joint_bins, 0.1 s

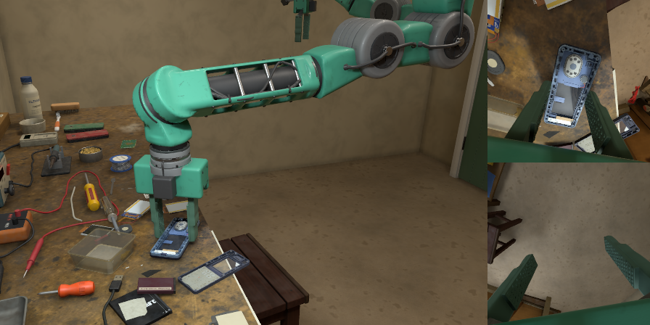R joints 25 -9 95 33 106 164 81, 444 -439 1006, 0 0 -100, 0 -100 0, 104. L joints 47 3 71 13 147 106 -160, 376 634 770, 0 -1 -100, -98 -19 0, 49. Torso joints 417. Base. Camera 32 1178 1160, 35 -86 -37, -93 -37 0

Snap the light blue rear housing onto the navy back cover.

128 128 128 128 128 128 128 255 128 128 128 128 128 128 128 158 128 128 128 128
